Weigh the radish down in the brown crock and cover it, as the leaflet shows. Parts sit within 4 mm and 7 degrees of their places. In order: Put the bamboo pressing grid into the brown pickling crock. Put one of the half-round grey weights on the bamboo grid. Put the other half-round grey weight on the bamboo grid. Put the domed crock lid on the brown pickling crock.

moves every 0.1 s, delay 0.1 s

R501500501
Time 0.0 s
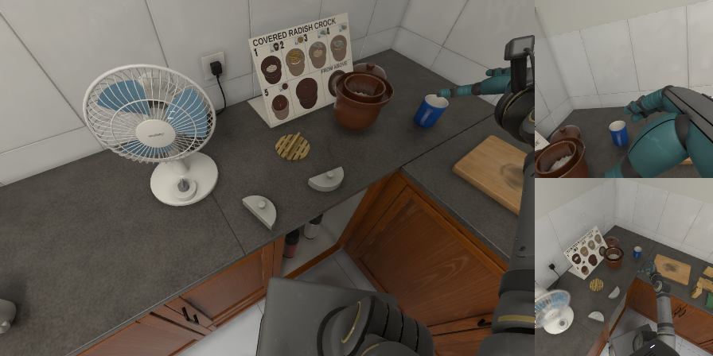C553 R581557341473552581593491536081t513490603i518589604m503590605e525550229

B501499503
B504495513
B509490525
B514485538
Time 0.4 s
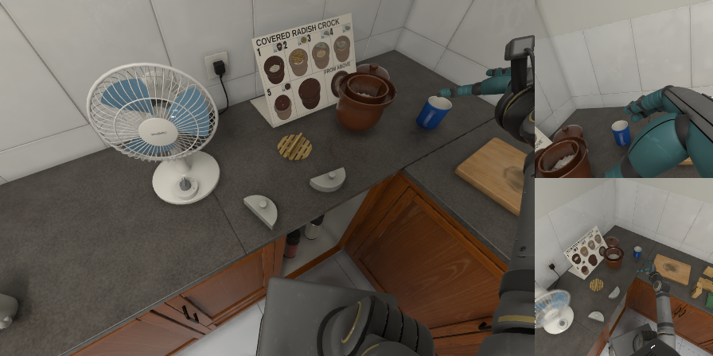C553 R581557341473552581593491536081t513490603i518589604m503590605e525550229

B519480550
B522476560
B525474569
B528472575
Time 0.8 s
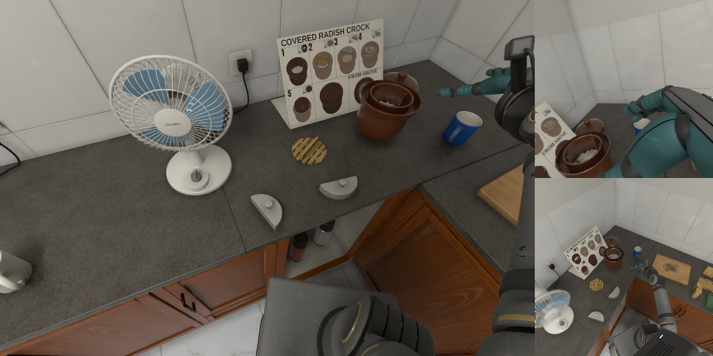C553 R581557341473552581593491536081t513490603i518589604m503590605e523550229

B530470579
B530469581
B530470581
B529471578
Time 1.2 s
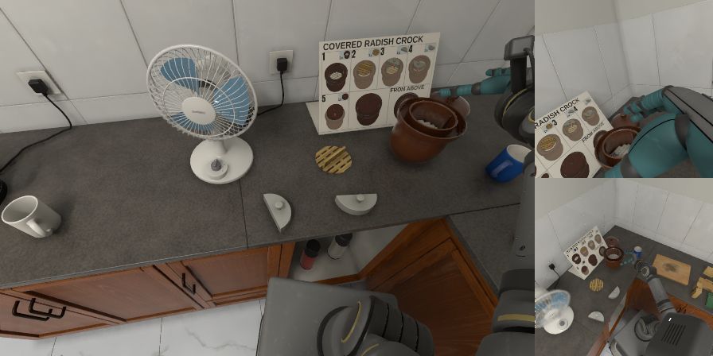C553 R581557341473552581593491536081t513490603i518589604m503590605e523550229

B527473572
B524475565
B521478556
B517482545
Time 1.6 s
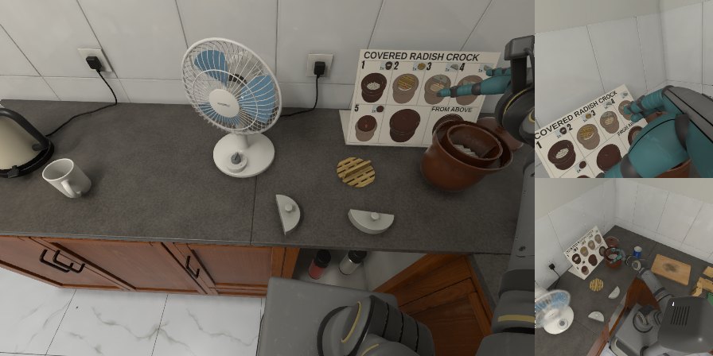C553 R581557341473552581593491536081t513490603i518589604m503590605e523550229

B512487533
B507492521
B501497509
B489497501
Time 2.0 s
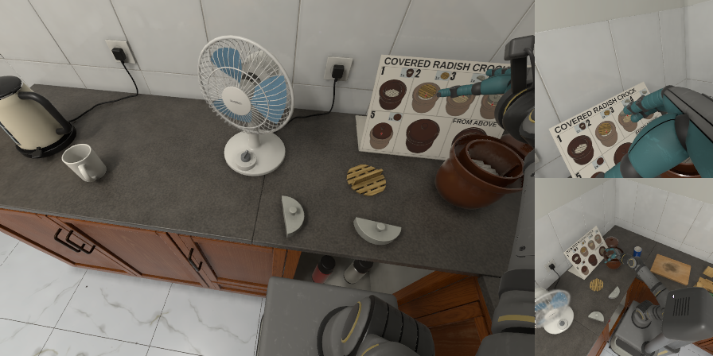C553 R581557341473552581593491536081t513490603i518589604m503590605e525550229

B474495498
B466493499
B471494500
B485497500
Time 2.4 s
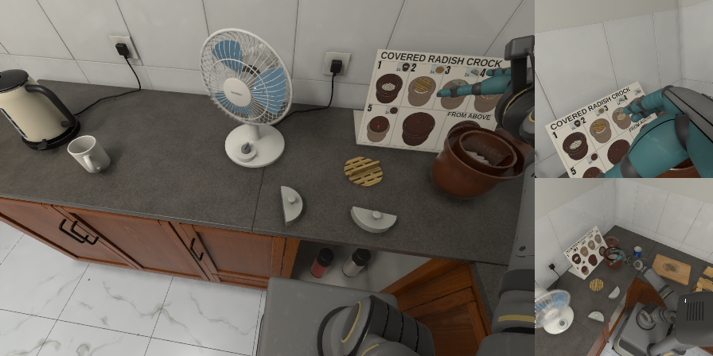C553 R581557341473552581593491536081t513490603i518589604m503590605e525550232

hold
hold
hold
hold
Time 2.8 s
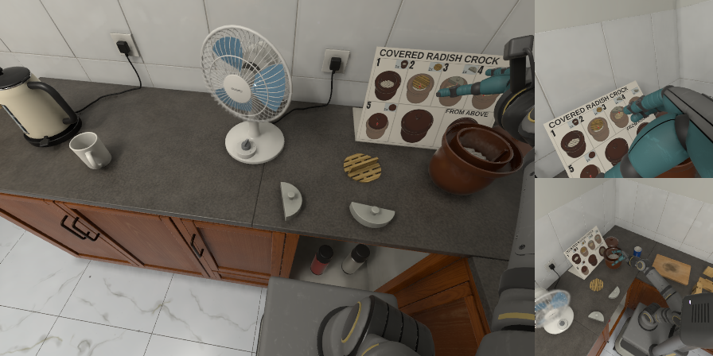C553 R581557341473552581593491536081t513490603i518589604m503590605e525550229

hold
hold
R500505504498497499500t500502501i500498501m500497500
R500510506496494497500t500508501i500492501m500492500
R499519511492490494500t500511501i500489501m500488500
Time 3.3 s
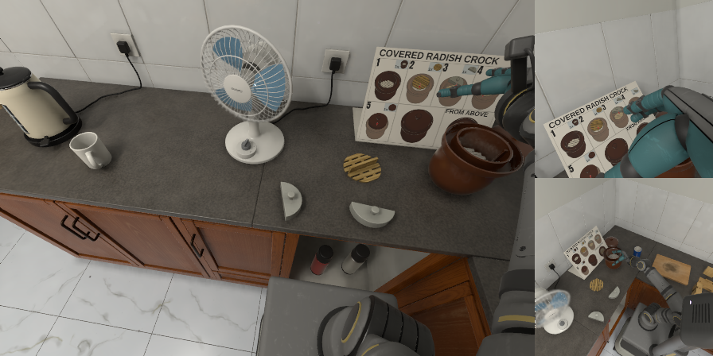C553 R581557341473553581593491537081t513490603i518589604m503589605e526550229

R499524513490487492500t500513500i500488500m500488500
R498529516488484491500t500511500i500489500m500488500
R498531517487482490500t500512500i500489500m500488500
R497532518487482489500t500507500i500496500m500497500
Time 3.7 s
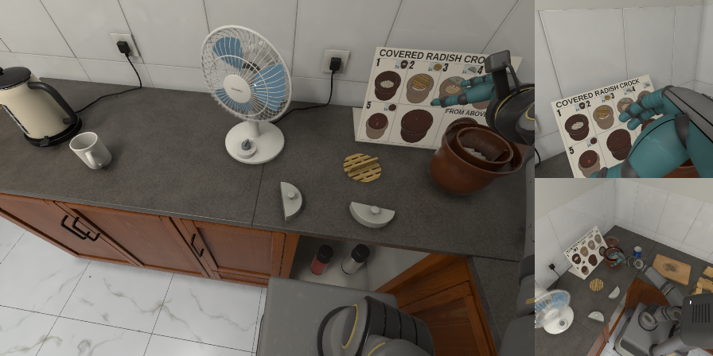C553 R580565345467563570585489551057t513505604i518574605m503574605e532548232

R497532518487482489500t501520498i500488499m500494499
R497532518488482489500t500502500i500497500m500497500
R497533518488482489500t501512498i500490499m500493499
R497533518489482488500t500494500i500503500m500499500
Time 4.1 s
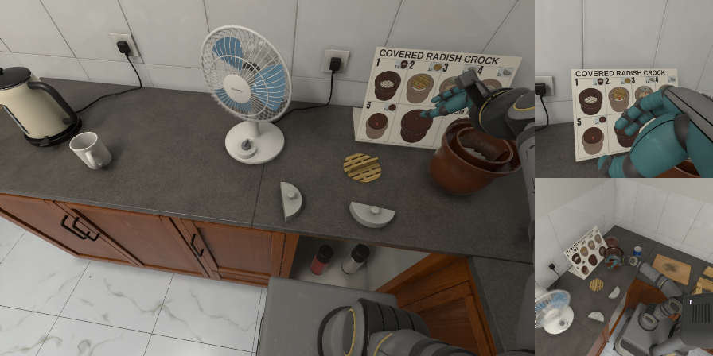C553 R578577350463577551571488570033t513519604i518563605m503566605e540545239

R496533517489483488500
R496533517489483487500
R495533517490483486500
R495533517491482486500
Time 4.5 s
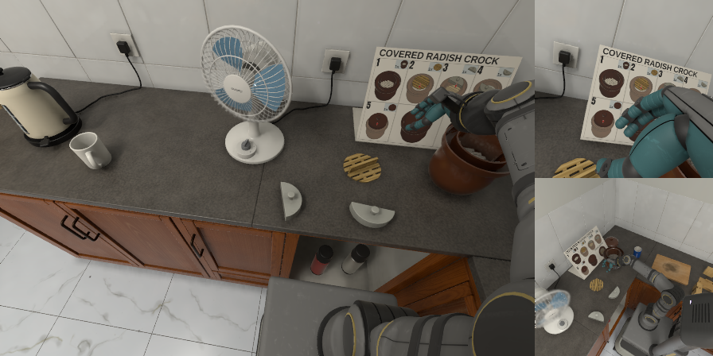C553 R577588355466588532552489584038t513515604i518565605m503565605e544543249

R495532517492482486500
R495533517493482485500
R495533517494482484500
R495533517496482484500
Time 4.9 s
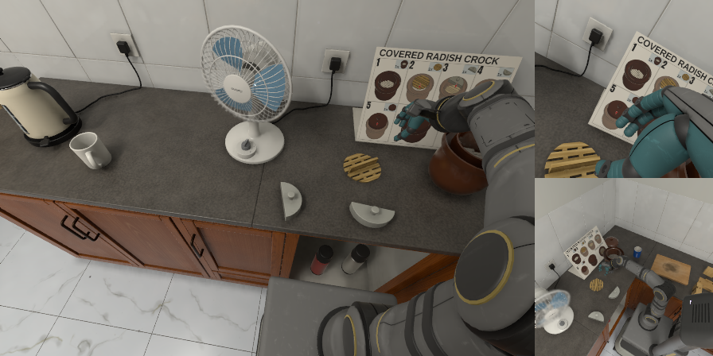C553 R576600360477596516531492595039t513514604i518566605m503565605e545543260

R494533516497482484500
R494533516498482484500
R494534515498483484500
R495534515498483483500
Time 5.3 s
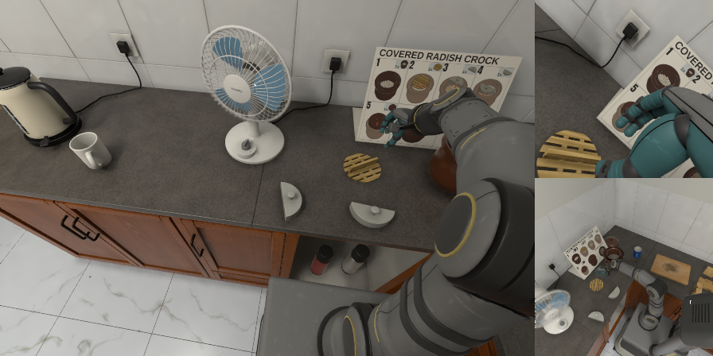C553 R574612366493599508508492599039t513514604i518566605m503565605e545544268

R495534515499483483500
R495534515500482483500
R494534515500482484500
R494533514500482484500
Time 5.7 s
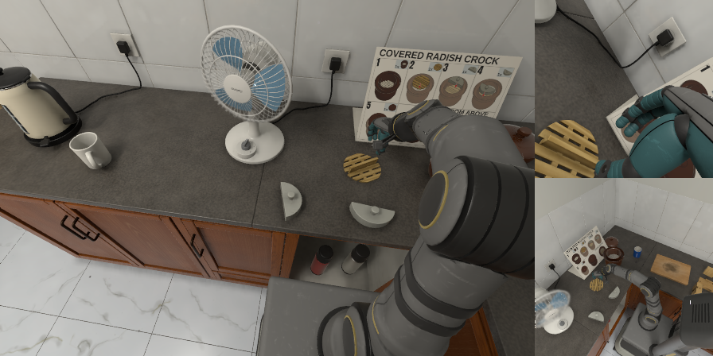C553 R573624371512599507486495599039t513514604i518566605m503565605e546546276

R495531513501484485500
R496525510501487488500
R497518507501490491500
R498510504
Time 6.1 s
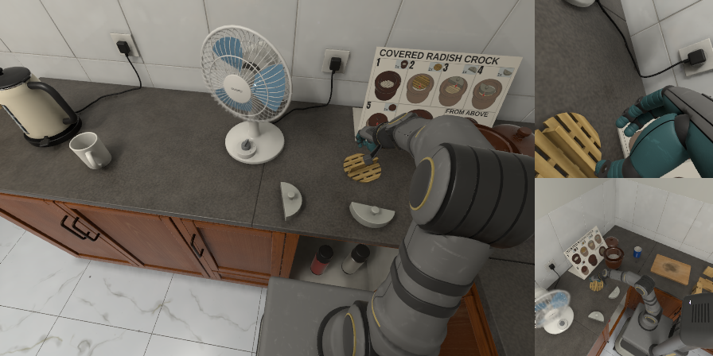C553 R572635376528595511466499594039t513514604i518566605m503565605e547549283

hold
R500501501500499499500
hold
hold
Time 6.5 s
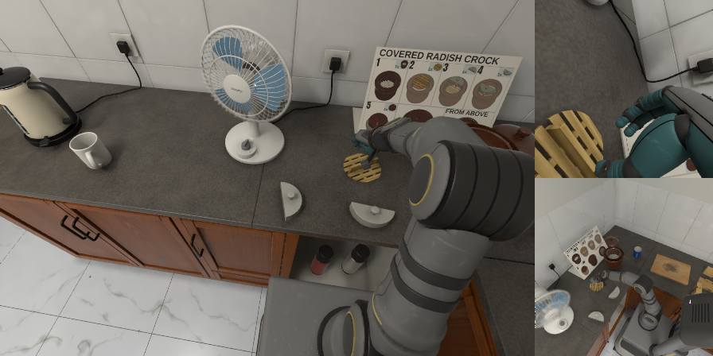C553 R571637377532594513462500592039t513514604i518566605m503565605e548550285

R503509501t500502500i500497500m500498500
R507519502t500503500i500498500m500499500
R510531504t500507500i500496500m500498500
R512536505t500504500i500496500m500496500
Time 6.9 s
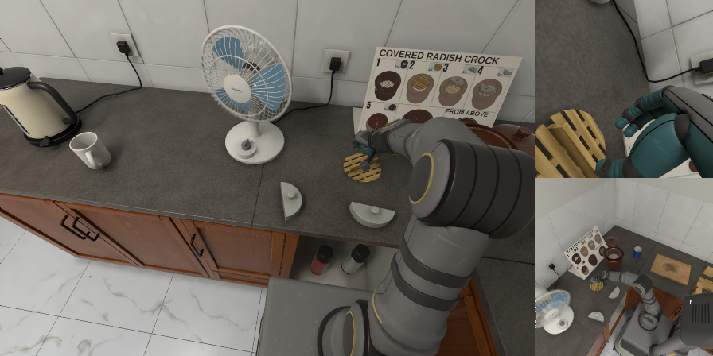C553 R572640377532594513461500592036t513515604i518564605m503564605e549551286

R511534505t500503500i500495500
R509526504t499503500i500495500m500496500
R506515503i500496500m500496500
Rt500503500i500497500m500496500
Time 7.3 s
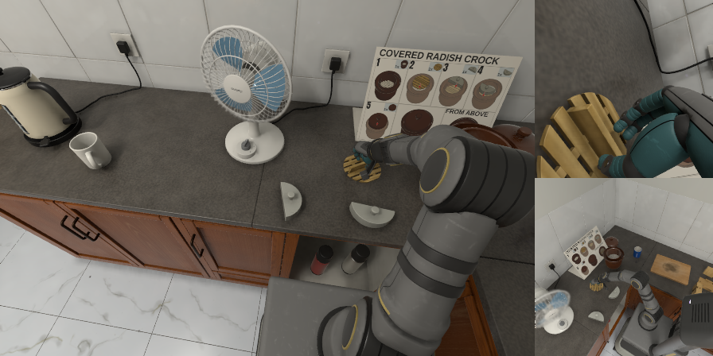C553 R575651379532594513461500592027t513520604i518558605m504560605e557556291

Rt500501500m500500501
Rt501504499i500497499m500499500
Rt500503500i500496500m500496500
Rm500495500
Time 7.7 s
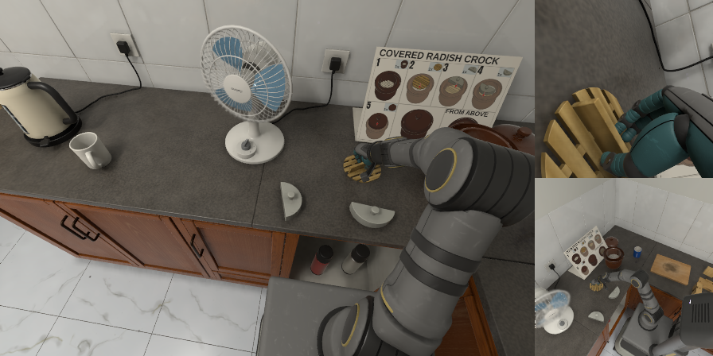C553 R576653379532594513461500592020t513523604i518554605m504557605e559557292

Rt500502501i500497501m500495500
Rt500503501i500496500m500495500
Rt500504500i500495500m500495500
Rt500505500i500494500m500495500
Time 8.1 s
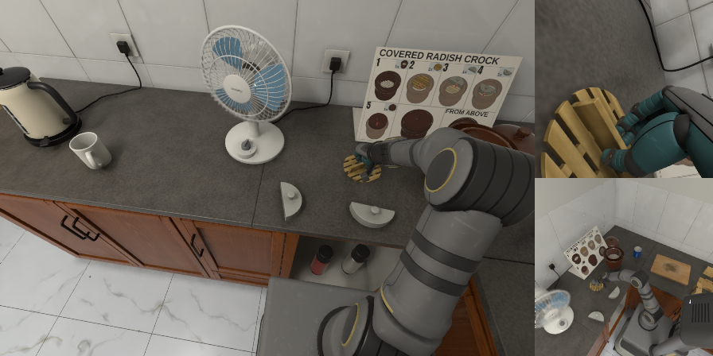C553 R576653379532594513461500592012t513526605i518550605m504551605e559557292

Rt500505500i500494500m500495500
Rt500503500i500494500m500495500
Ri500497499m500499499
Rt500507498i500495498m500499499
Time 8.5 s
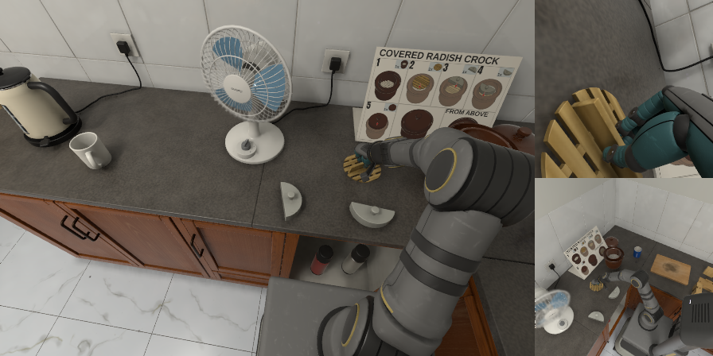C553 R576653379532594513461500592005t513528605i518546606m503546606e559557292

Rt501509497i499495498
Rt501510497i499494498m500497499
hold
Ri500493498
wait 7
R500490500
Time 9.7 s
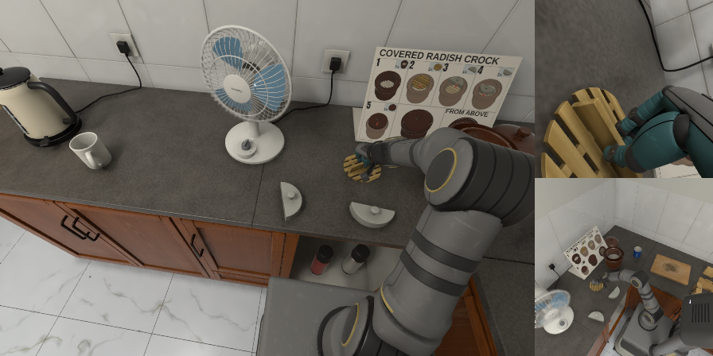C553 R576653379532594513461500592004t513529605i518545606m503546605e559557292

R501478500
R504463499500501500500
R509453499500504500500
R518446498500508499500
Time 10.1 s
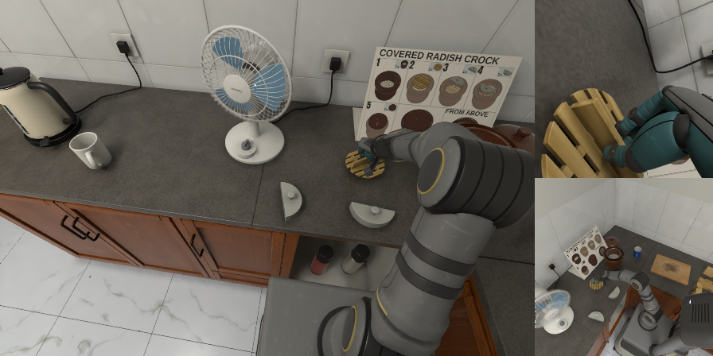C553 R577645379532594513462500592004t513529605i518545606m503546606e555555290

R526442497500512498500
R533440495500514498500
R537440495501515498500
R541444495501516498500
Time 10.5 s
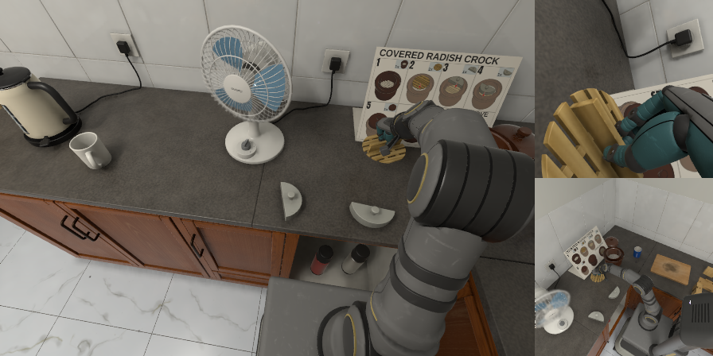C553 R586625377535593509474500597004t513529605i518545606m503546606e548550285

R546448495501517498500
R552457494500517497500
R558466492500517497500
R564480492500516497500
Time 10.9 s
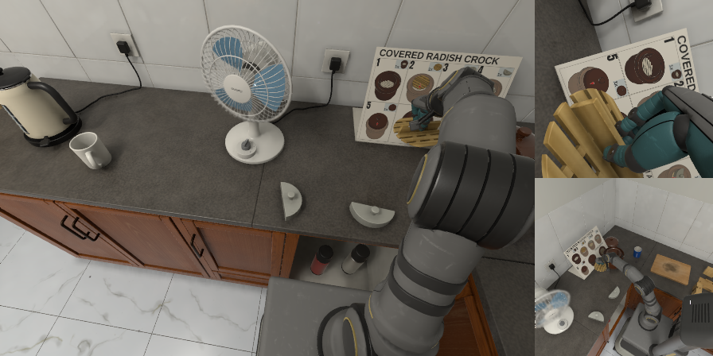C553 R602608375538592503494500600004t513529605i518545606m503546606e546549283

R568490491500516498500e514514523
R569498491500515498500
R569500491500515497500
R566502492500514497500
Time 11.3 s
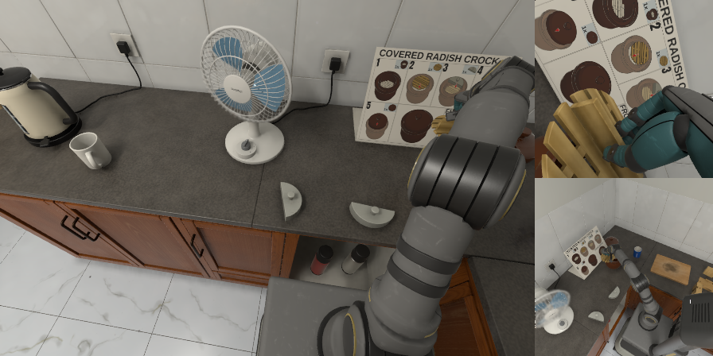C553 R625604372540592495513500599004t513529605i518545606m503546606e551554290

R562505492500513497500
R544512494500509498500
R525518497500506499500
R509515499
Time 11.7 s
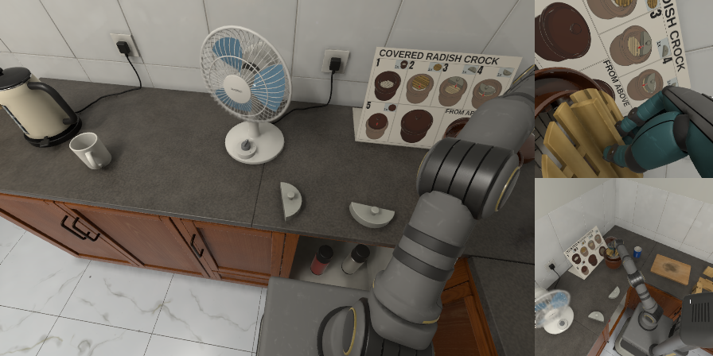C553 R644607369541590488527500596004t513529605i518545606m503546606e560562297

hold
hold
hold
hold
R500501499502500500500
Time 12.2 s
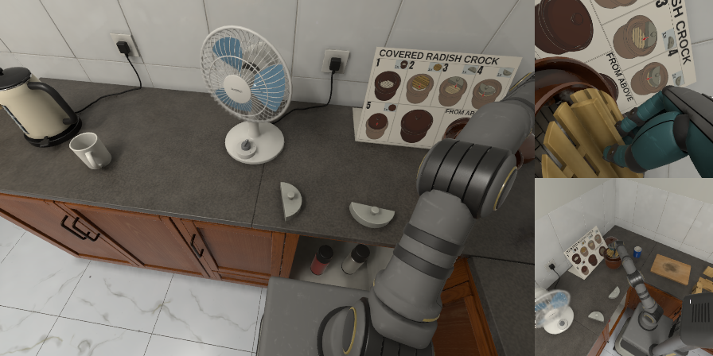C553 R645610369541590488528500596004t513529605i518545606m503546606e562563298

R500503498504500499500
R499504497505500499500
R499505498505499500500
R499507499
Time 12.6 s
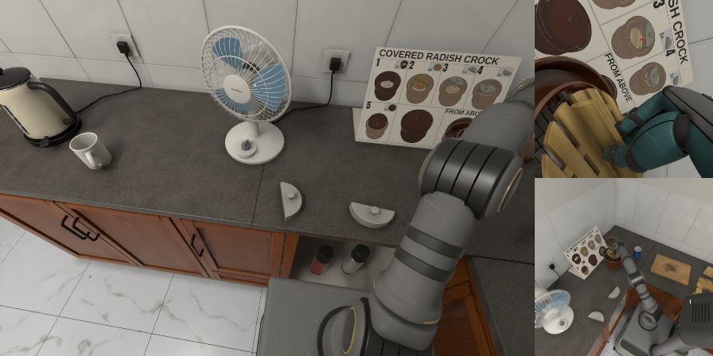C553 R645611368542590492528496596004t513529605i518545606m503546606e561562297

R500508499
R499508500
R499507501500500501500
R500507500501500504500
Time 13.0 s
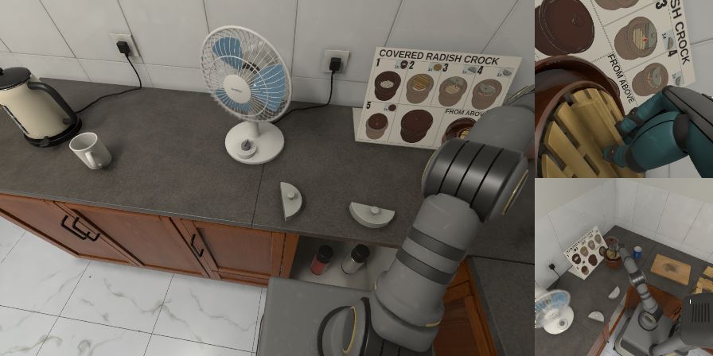C553 R645614368541591494527494596004t513529605i518545606m503546606e561561296

R502506500502500506500
R503505499502500507500
R502503500502500506500
R501501499501497504500
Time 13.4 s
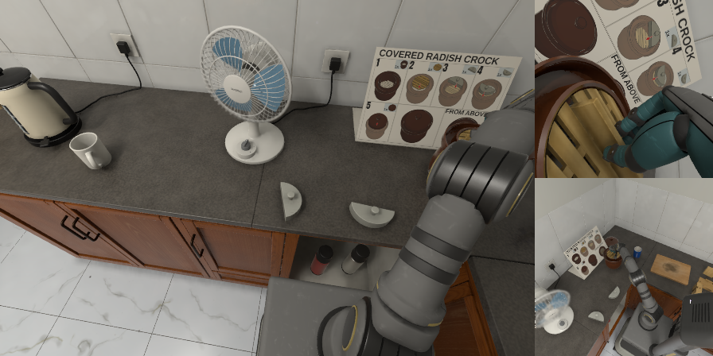C553 R645616368535593496528494596004t513529605i518545606m503546606e563562296

R500501499501496502500
R500500500500501501500
R500500501500508500500
R500499501500507500500
